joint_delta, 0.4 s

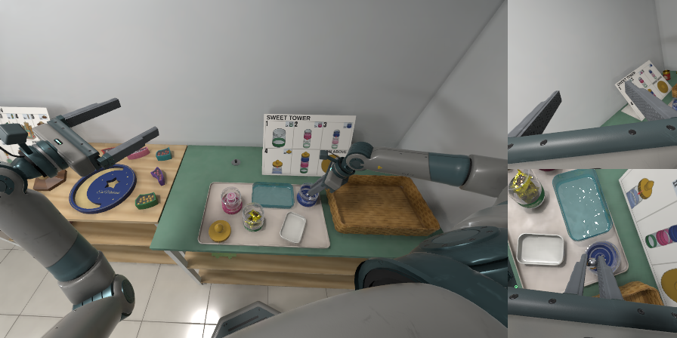R joints 19 76 -45 116 -113 53 -3, 476 -422 913, 27 23 -94, 64 -77 0, 20. L joints 30 4 10 127 64 -85 145, 623 103 1296, 59 -80 -7, -79 -56 -24, 128. Torso joints 859. Camera 127 -30 1581, 61 -23 -75, -36 -93 0

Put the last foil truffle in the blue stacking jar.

R530476499456518554465495 L500500501501501500500500
